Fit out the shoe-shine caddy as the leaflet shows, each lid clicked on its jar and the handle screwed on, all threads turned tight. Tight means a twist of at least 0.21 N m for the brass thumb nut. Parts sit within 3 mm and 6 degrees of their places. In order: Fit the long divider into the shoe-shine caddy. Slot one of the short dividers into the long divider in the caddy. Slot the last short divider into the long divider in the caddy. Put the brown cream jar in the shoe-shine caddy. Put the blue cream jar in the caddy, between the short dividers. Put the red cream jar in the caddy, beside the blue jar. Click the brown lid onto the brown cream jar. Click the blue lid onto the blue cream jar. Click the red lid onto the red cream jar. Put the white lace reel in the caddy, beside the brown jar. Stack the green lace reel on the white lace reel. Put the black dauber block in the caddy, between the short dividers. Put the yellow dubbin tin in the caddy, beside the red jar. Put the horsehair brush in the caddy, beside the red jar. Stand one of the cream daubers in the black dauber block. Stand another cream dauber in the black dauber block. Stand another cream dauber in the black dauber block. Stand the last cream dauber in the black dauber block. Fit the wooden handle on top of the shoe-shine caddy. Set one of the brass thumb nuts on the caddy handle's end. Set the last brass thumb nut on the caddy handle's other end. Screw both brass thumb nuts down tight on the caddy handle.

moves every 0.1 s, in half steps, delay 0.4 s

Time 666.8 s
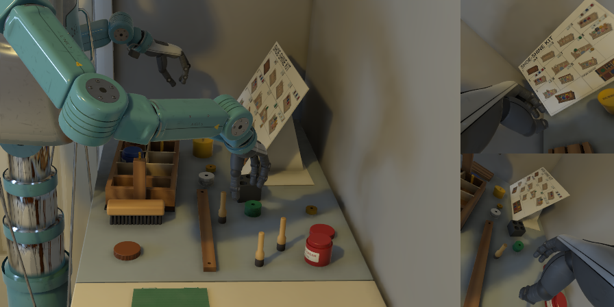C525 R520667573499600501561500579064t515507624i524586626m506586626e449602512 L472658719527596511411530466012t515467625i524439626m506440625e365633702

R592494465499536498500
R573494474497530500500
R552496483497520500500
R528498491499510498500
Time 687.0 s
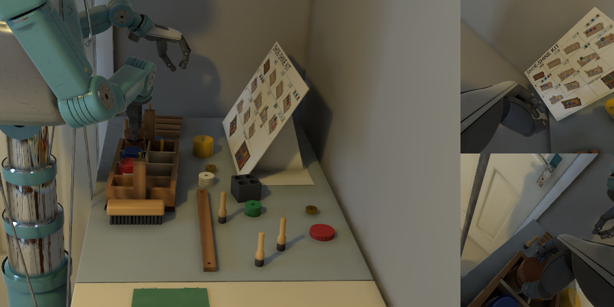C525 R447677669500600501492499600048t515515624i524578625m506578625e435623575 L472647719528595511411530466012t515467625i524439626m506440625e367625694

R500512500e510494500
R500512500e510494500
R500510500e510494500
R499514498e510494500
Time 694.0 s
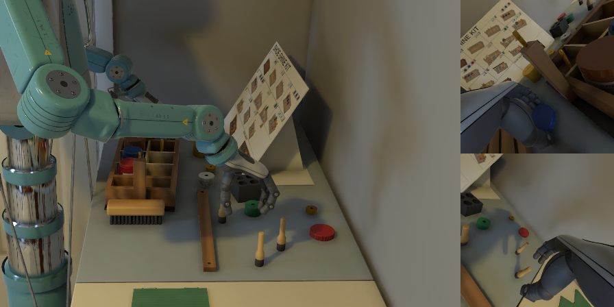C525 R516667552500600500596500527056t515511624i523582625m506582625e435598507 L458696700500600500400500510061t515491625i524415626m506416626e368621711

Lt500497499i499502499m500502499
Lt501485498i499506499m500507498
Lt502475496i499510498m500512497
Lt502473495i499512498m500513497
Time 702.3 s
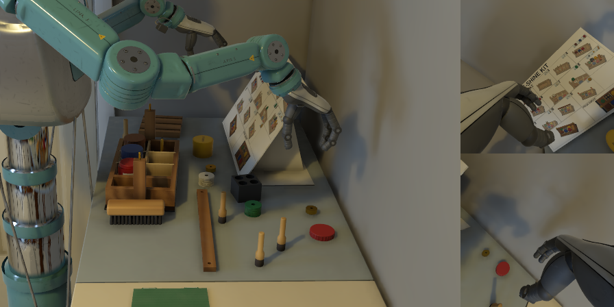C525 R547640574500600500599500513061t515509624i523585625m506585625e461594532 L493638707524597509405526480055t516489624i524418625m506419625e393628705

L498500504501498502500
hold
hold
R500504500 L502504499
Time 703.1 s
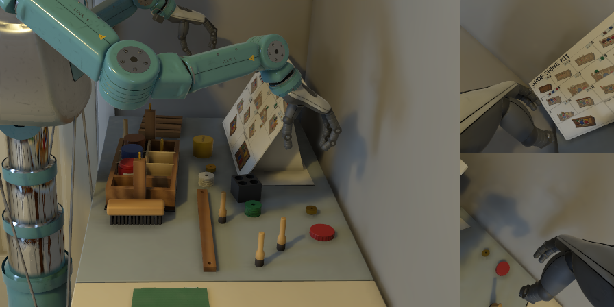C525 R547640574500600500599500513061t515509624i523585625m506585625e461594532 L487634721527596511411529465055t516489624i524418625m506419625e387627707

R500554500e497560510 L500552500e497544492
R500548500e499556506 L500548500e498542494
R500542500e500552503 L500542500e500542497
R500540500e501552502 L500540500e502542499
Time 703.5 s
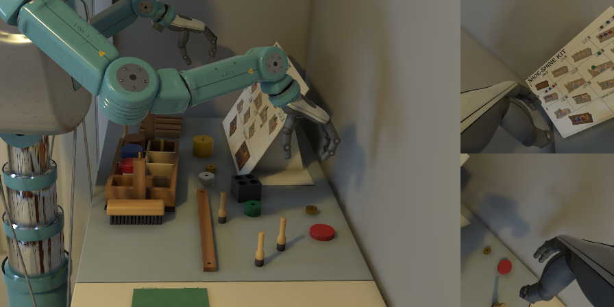C525 R547645574500600500599500513061t515509624i523585625m506585625e461601533 L487640720527596511411529465055t516489624i524418625m506419625e387632706

R500540500e501552502 L500540500e502542499
R500542500e502552503 L500542500e500542497
R500542500e502552503 L500542500e500542497
R500542500e502552503 L500542500e500542497
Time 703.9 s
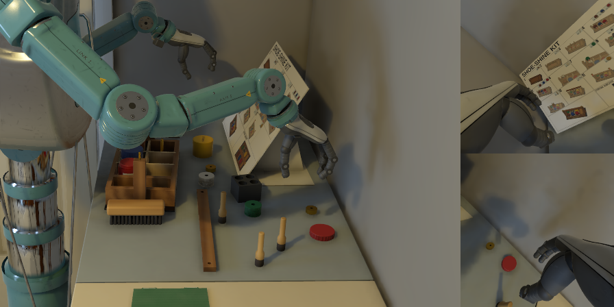C525 R547657574500600500599500513061t515509624i523585625m506585625e460614534 L487651720527596511411529465055t516489624i524418625m506419625e387642704

R500540500e502552503 L500540500e500542497
R500538500e502552503 L500538500e502542499
R500530500e502552503 L500530500e506542501
R500516500e502542503 L500518500e506532501
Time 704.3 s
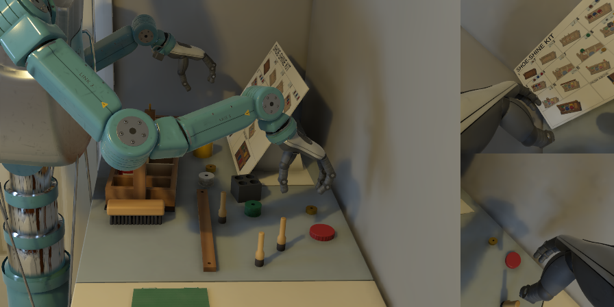C525 R547666574500600500599500513061t515509624i523585625m506585625e461625534 L487660720527596511411529465055t516489624i524418625m506419625e387651704

Re501520504 Le504514499
hold
hold
hold
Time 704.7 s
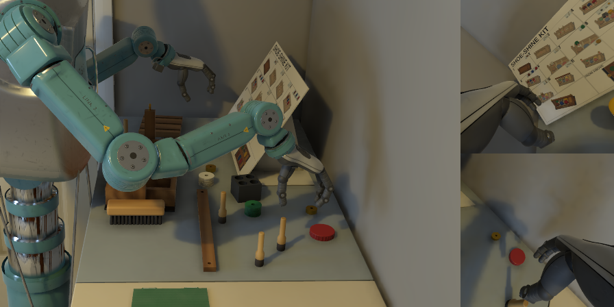C525 R547673574500600500599500513061t515509624i523585625m506585625e461636535 L487668720527596511411529465055t516489624i524418625m506419625e387660704

L500502500
R505508504
R521522514500502500500
R541540527500504500500
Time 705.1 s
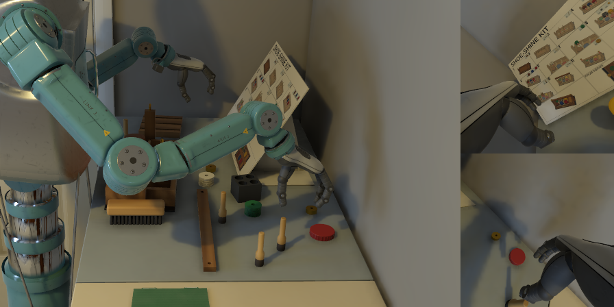C525 R547673574500600500599500513061t515509624i523585625m506585625e461639536 L487667720527596511411529465055t516489624i524418625m506419625e388661704

R556558538500506500500
R560562540500506500500
R549550531499506498500
R531532521500504497500
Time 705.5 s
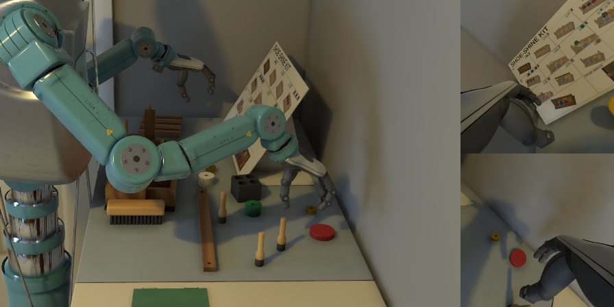C525 R550677576499600500599501512061t515509624i523585625m506585625e462639538 L487668720527596511411529465055t516489624i524418625m506419625e388661703

R514514509
hold
hold
R500502500
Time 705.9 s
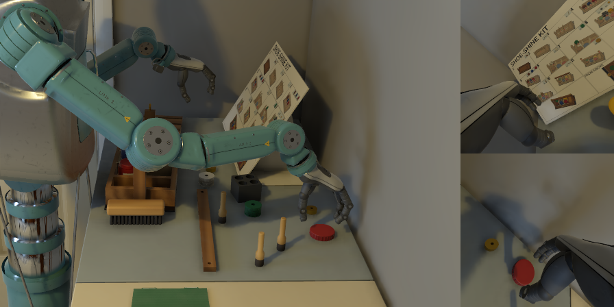C525 R561688583499600500600501508061t515509624i523585625m506585625e470635552 L487668721527596511411529465055t516489624i524418625m506419625e388661703

hold
hold
R500516500
R499532498
R500536500
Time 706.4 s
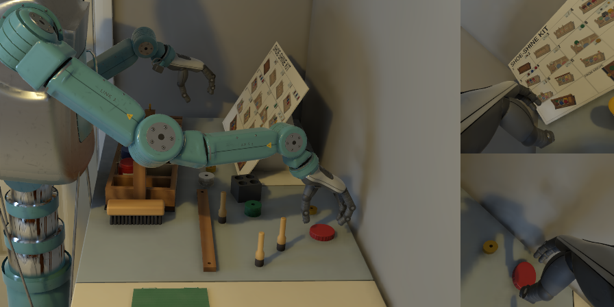C525 R562689584500600500600500508061t515509624i523585625m506585625e471634555 L487668720527596511411529465055t516489624i524418625m506419625e388661703

R500530500
R500518500
hold
R500500500
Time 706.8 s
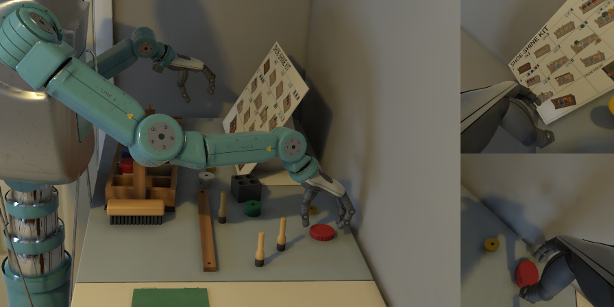C525 R562691584500600500600500508061t515509624i523585625m506585625e471634556 L487668720527596511411529465055t516489624i524418625m506419625e388661704

Rt500504500i500497500m500497500
Rt500506500i500495500m500495500
Ri500495500
Rt500505500i500495500m500495500
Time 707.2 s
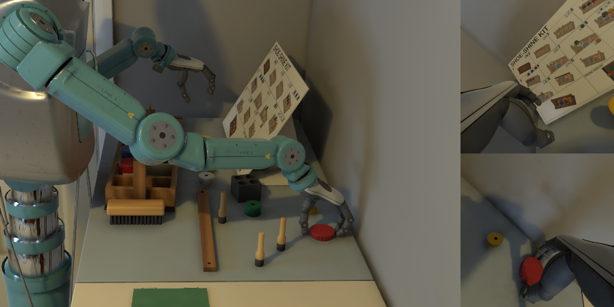C525 R562696584500600500600500508061t515509624i523585625m506585625e471634558 L487668720527596511411529465055t516489624i524418625m506419625e388661704

Rt500499500i500495500m500495500
Rt500504500i500498500m500499500
Rt501515498i500495499m500496499
Rt502526496i499491499m500492498
R498498501t502527494i499488498m500489497
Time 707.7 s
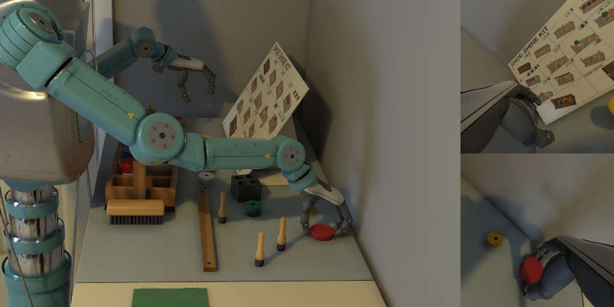C525 R562696584500600500600500508052t515513624i523581625m506581625e471635558 L487668720527596511411529465055t516489624i524418625m506419625e388661703

R491480504500498500500t502527494i499485498m500486497
R479464509500496500500
R450460520500490500500
R420466533500482500500
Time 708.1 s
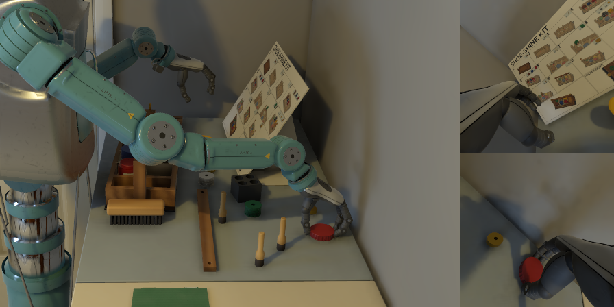C525 R562696584500600500600500508049t515515624i524579625m506579625e471635558 L487668720527596511411529465055t516489624i524418625m506419625e388661703

R406470542500478500500
R403470541498478501500
R402472542500478503500e462524464
R402474542501478502500e465518467
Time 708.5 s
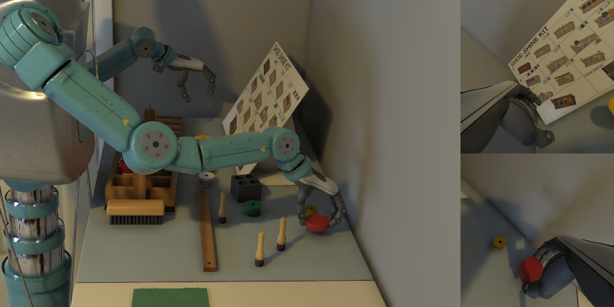C525 R557690586500600500599500512048t515516624i524579625m506578625e467639552 L487668720527596511411529465055t516489624i524418625m506419625e388661704

R402478542501478502500e466518475
R400482544501478502500e468516481
R398490545500478503500
R400492544500478503500
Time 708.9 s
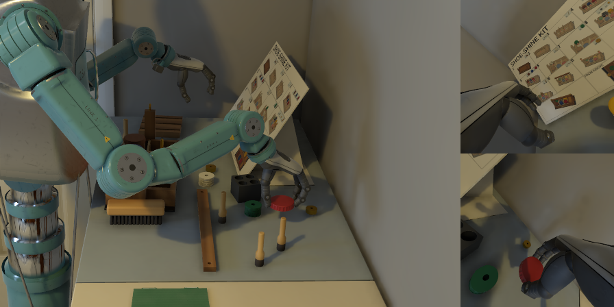C525 R539684594501600499597499525048t515516624i524579625m506578625e457646543 L487668720527596511411529465055t516489624i524418625m506419625e388661704

R400496544500478503500
R400496544501476502500
R403496544501478502500
R408496540500480500500
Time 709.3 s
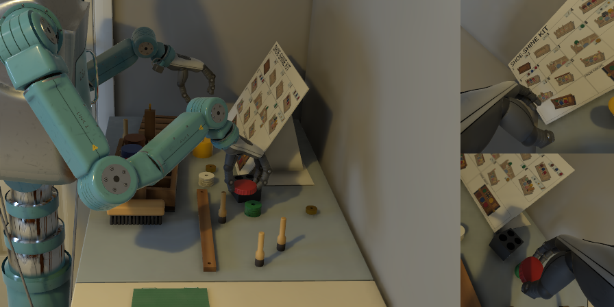C525 R515680604501600500591499542048t515516624i524579625m506578625e449650538 L487668720527596511411529465055t516489624i524418625m506419625e388661704

R427498533501484502500
R450498520501488502500
R476498511
R492500503498498501500
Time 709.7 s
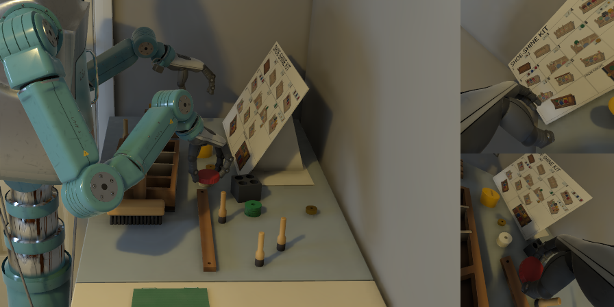C525 R496679612501600500584499555048t515516624i524579625m506578625e442654538 L487668720527596511411529465055t516489624i524418625m506419625e388661704

hold
hold
L500498500
R500492500e498494501 L500492500e499494498
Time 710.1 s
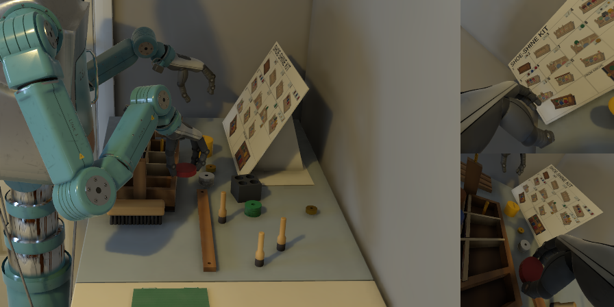C525 R482678618501600501577499563048t515516624i524579625m506578625e439656539 L487668720527596511411529465055t516489624i524418625m506419625e388661704

R500478500e492482503 L500478500e499482496
R500464500e488470507 L500464500499500498500e499468496
R498454501e489462508 L498454501e502460499
R498446501e492460509 L500446500e506458501
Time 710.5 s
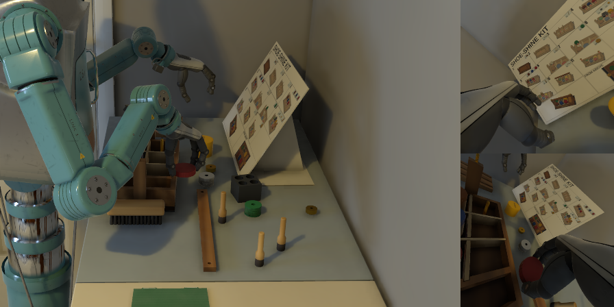C525 R482678618500600500577500564048t515516624i524579625m506578625e439656539 L487667720527596511411529465055t516489624i524418625m506419625e388661704

R500450500e492458506 L500450500e506458501
R502454499e492458503 L500454500e503458500
R500458500e492458503 L500458500e500460497
R500460500e491458502 L500458500e500460497
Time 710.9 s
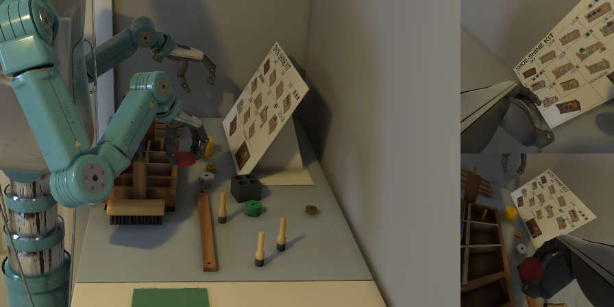C525 R482669619500600500577500564048t515516624i524579625m506578625e438650540 L487659721528596510411530465055t516489624i524418625m506419625e388656703

R500460500e491460502 L500460500e499458498
R500458500e492460503 L500460500e499458498
R500460500e492460503 L500460500e500460497
R500460500e492460503 L500460500e500460497
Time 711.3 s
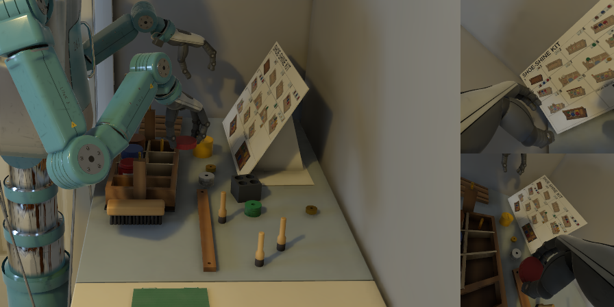C525 R482659618500600500577500564048t515516624i524579625m506578625e436641542 L487649720528596510411530465055t516489624i524418625m506419625e389647703

R500460500e492460503 L500460500e500460497
R500466500e490460503 L500466500e498460497
R500478500e486468501 L500478500e495464494
Re488484501
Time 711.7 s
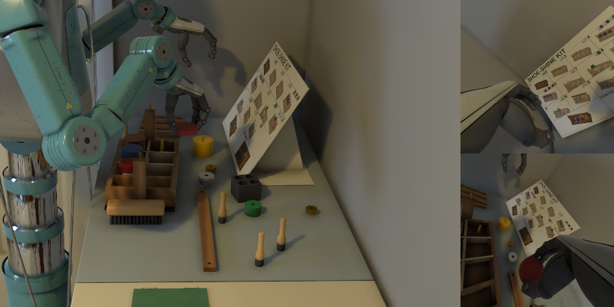C525 R482650618500600500577500564048t515516624i524579625m506578625e435632543 L487640720528596510411530465055t516489624i524418625m506419625e389638703

hold
hold
R501498502
hold
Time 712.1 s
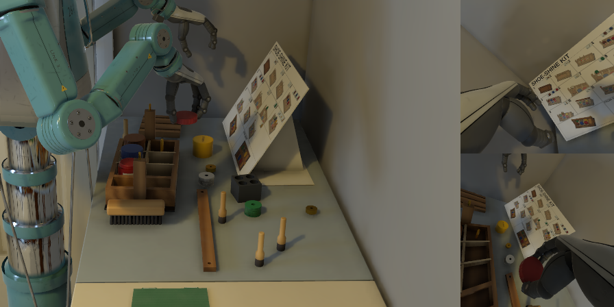C525 R482644618500600500577500564048t515516624i524579625m506578625e432624543 L487634721528596510411529465055t516489624i524418625m506419625e389629702

R499502506
R494512525500496500500
R488524550500494500500
R476538571502490499500
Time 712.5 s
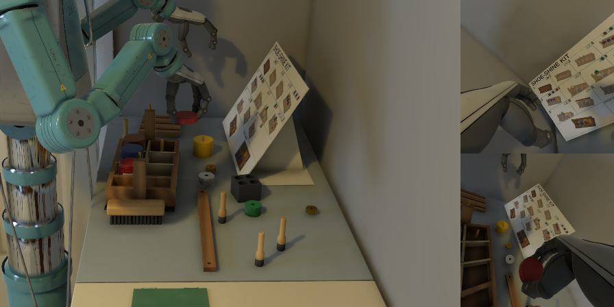C525 R482644619500600500577500564048t515516624i524579625m506578625e432624543 L487634720528596510411530465055t516489624i524418625m506419625e388629701

R463550581502486499500
R449560572500484500500
R434566555500484500500
R421566528502484499500
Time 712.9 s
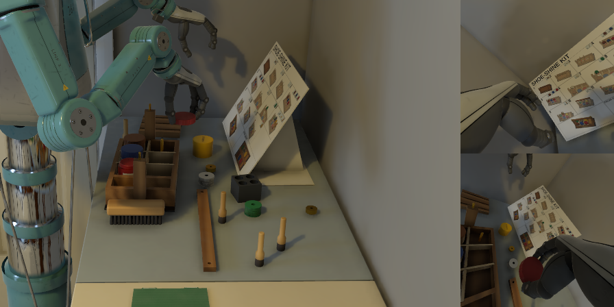C525 R480648626500600500575500566048t515516624i524579625m506578625e432625547 L487634720528596510411530465055t516489624i524418625m506419625e388629701

R413564501502484499500
R412558477502486499500
R421552465500488500500
R443544471501490502500
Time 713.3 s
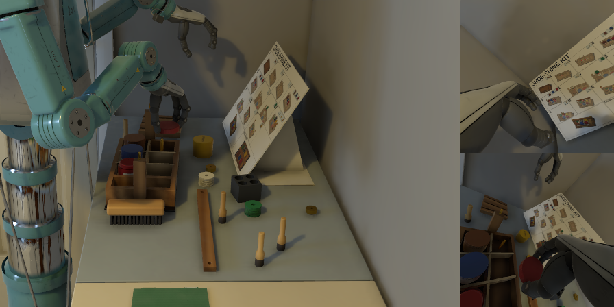C525 R468661640500600500567500574048t515516624i524579625m506578625e427628555 L487634721528596510411530465055t516489624i524418625m506419625e388629702

R465536481
R486520491500498500500
hold
hold
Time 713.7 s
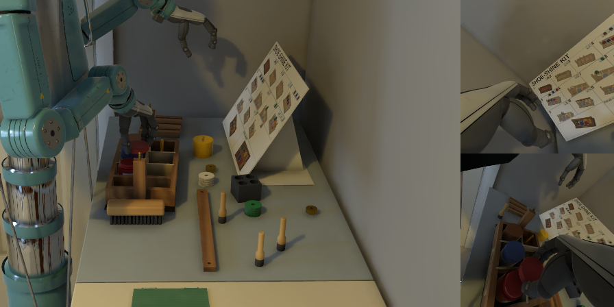C525 R451673635501600501559499581048t515516624i524579625m506578625e415629547 L487634720528596510411530465055t516489624i524418625m506419625e388629702

R500506497t503527494i497485498
R502512496500500503500
R502514496
R502514499
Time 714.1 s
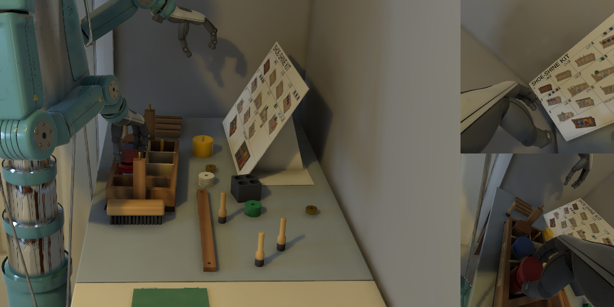C525 R448677633501600501558499582048t515516624i524579625m506578625e411629544 L487634721528596510411530465055t516489624i524418625m506419625e388629702

R500514500
R498512501
R500510500
R500510500
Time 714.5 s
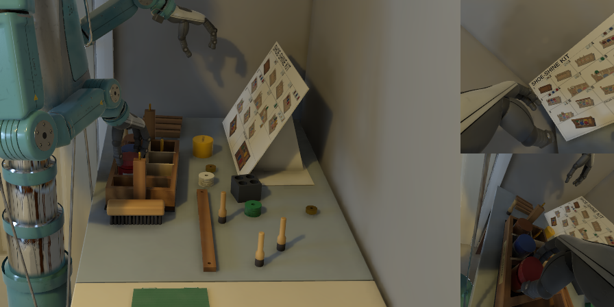C525 R448679633499600501558499582048t516516624i523579625m506578625e412629543 L487634720528596510411530465055t516489624i524418625m506419625e388629702

R500514500
R500516500t501527494
hold
R499512498
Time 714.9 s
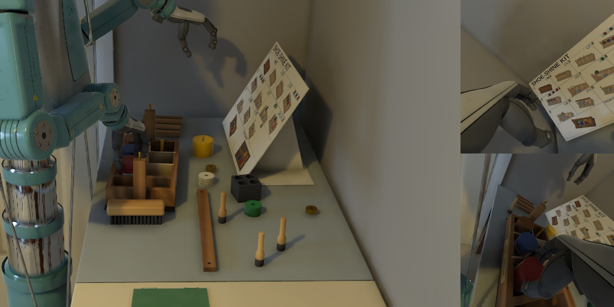C525 R448681633500600501558499582048t516516624i523579625m506578625e411629544 L487634720528596510411530465055t516489624i524418625m506419625e388629702

R499506498
R499500498
R499498498
hold
Rt500528494i499486498
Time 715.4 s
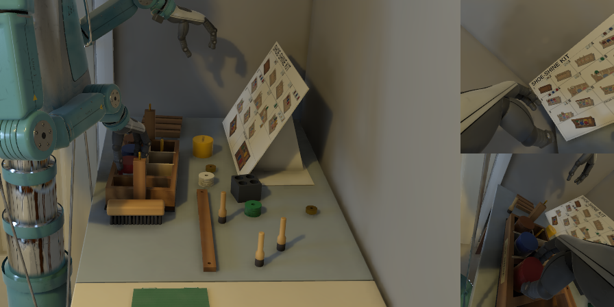C525 R448682633500600501558499582048t516515624i523578625m506577625e411629544 L487634720528596510411530465055t516489624i524418625m506419625e388629701

hold
hold
R502498499
R500496497
hold
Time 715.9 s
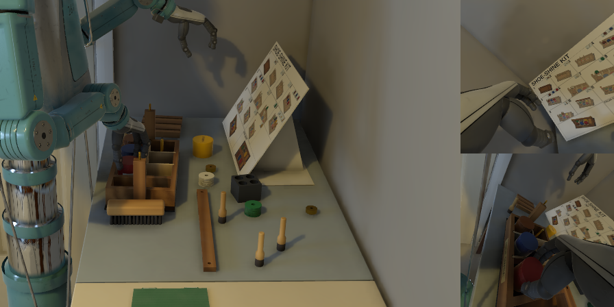C525 R448682633499600501558499582048t516515624i523578626m506577625e411629544 L487634720528596510411530465055t516489624i524418625m506419625e388629702

R500500500t501521496i499490498m501491497
Rt500507499i500497499m500497499
Rt500499500i500501500m500501500
Rt500499500i500501500
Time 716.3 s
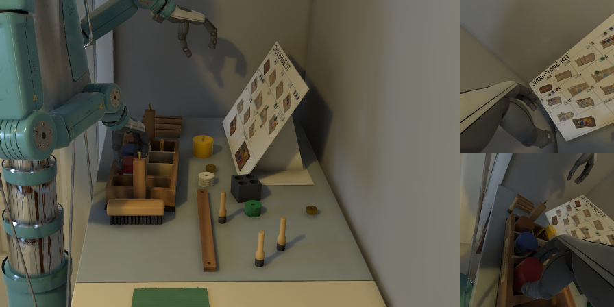C525 R448681633499600501558500582048t514515624i523578626m506578625e411629543 L487634721528596510411530465055t516489624i524418625m506419625e388629702

Rt500499500i500502500m500501500
Rt500498500i500502500m500502500
Rt500497500i499503500m500503500
Ri499501500
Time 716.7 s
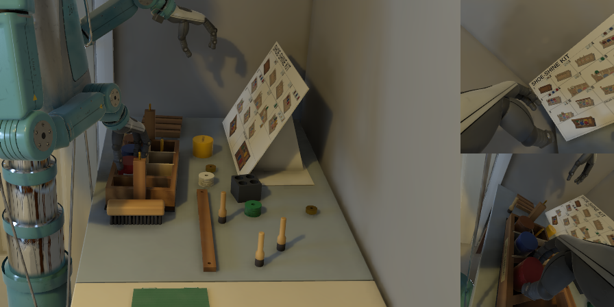C525 R448681632499600501558499582050t514514624i524579625m506579625e411629543 L487634721528596510411530465055t516489624i524418625m506419625e388629702

R500496500t500499500m500501500
R503476500t501501500i501500500
R511458502t501504500i501498500m500497500e520498497
R542458508500496500500t501506500i501495500m500495500
R574470514500492500500
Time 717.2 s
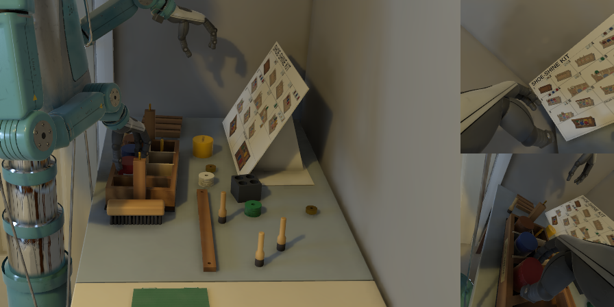C525 R448681632500600501558499582057t514510624i523582625m506582625e411629543 L487634720528596510411530465055t516489624i524418625m506419625e388629702

R595492518500490500500t501506500i500497500
R605512518500488500500t500501500
R609522520500488500500t500506499i500496499m500497499
R607526519499490498500t500499500i500499500m501500500
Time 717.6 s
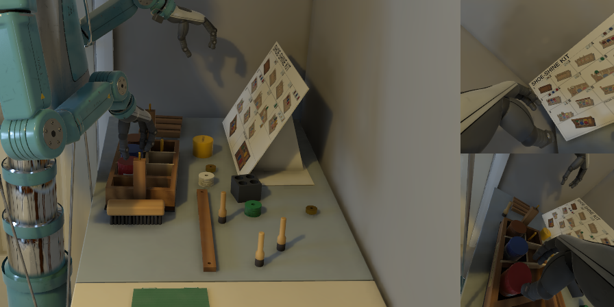C525 R454674634500600501556499583050t515514624i524579625m506579625e416629543 L487634720528596510411530465055t516489624i524418625m506419625e388629702

R600536519499490498500i500501500m500501500
R592544518500490500500
R570540512502492499500
R548528506
